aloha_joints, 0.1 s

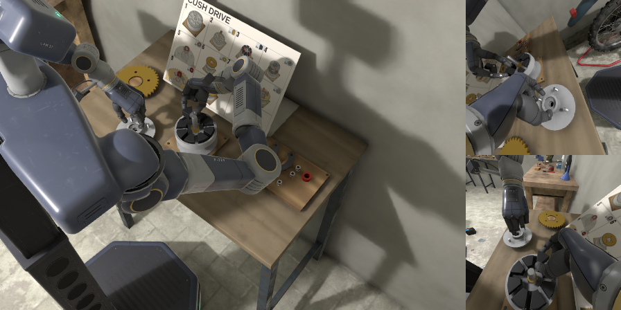R joints 13 61 -76 62 105 -77 -35, 420 60 114, -53 5 -85, 9 100 0, 13, tips 15 28 124, 15 66 125, 7 45 63, -10 43 56, -22 42 51. L joints 88 75 -127 123 77 -37 -35, 291 172 65, -1 -1 -100, -38 93 0, 22, tips 15 -21 124, 15 -73 125, 6 -43 74, -10 -40 66, -21 -39 60. Torso joints 661. Base. Camera -115 -685 1226, 39 40 -83, 72 -69 0
[1.529, 1.306, -2.211, 2.145, 1.349, -0.642, -0.607, 0.23, 0.015, -0.021, 0.124, 0.015, -0.073, 0.125, 0.006, -0.043, 0.074, -0.010, -0.040, 0.066, -0.021, -0.039, 0.060, 0.234, 1.072, -1.323, 1.075, 1.832, -1.348, -0.608, 0.14, 0.015, 0.028, 0.124, 0.015, 0.066, 0.125, 0.007, 0.045, 0.063, -0.010, 0.043, 0.056, -0.022, 0.042, 0.051, 0.661, 0.000, 0.000, 0.000]

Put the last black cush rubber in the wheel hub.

[1.527, 1.306, -2.210, 2.145, 1.347, -0.644, -0.603, 0.22, 0.016, -0.021, 0.124, 0.015, -0.071, 0.125, 0.006, -0.043, 0.074, -0.010, -0.040, 0.065, -0.021, -0.039, 0.059, 0.234, 1.064, -1.324, 1.070, 1.825, -1.342, -0.617, 0.00, 0.016, 0.038, 0.121, 0.016, 0.056, 0.122, 0.007, 0.045, 0.063, -0.010, 0.042, 0.057, -0.021, 0.041, 0.051, 0.661, 0.000, 0.000, 0.000]
